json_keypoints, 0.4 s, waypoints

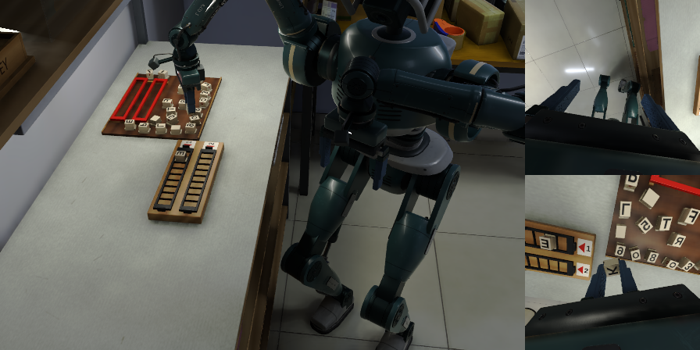R 253 -475 931, 0 -1 -100, -56 -83 0, 24. L 398 121 1069, 0 0 -100, 0 -100 0, 110. Base. Camera 1226 565 1790, -61 -49 -62, -62 78 -1
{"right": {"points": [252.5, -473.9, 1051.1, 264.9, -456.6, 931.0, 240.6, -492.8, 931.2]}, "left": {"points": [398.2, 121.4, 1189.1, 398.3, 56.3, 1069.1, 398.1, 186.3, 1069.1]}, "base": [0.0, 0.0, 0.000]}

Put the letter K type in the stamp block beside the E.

{"right": {"points": [318.7, -432.1, 1049.8, 317.4, -417.4, 929.7, 322.6, -448.5, 930.0]}, "left": {"points": [398.4, 121.5, 1189.0, 398.5, 56.4, 1069.1, 398.3, 186.4, 1069.0]}, "base": [0.1, -0.2, 0.000]}
